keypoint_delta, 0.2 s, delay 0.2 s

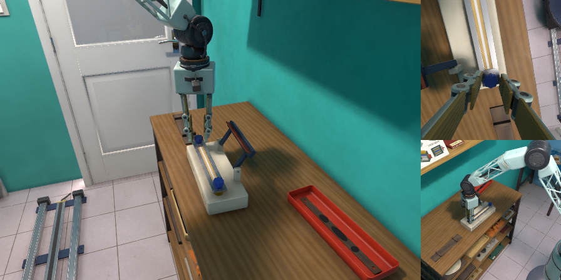R -51 504 871, 0 100 0, -100 0 7, 38. Camera 613, -1 52 85, 100 2 0

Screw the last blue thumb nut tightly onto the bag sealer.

R501500500490500536509500464
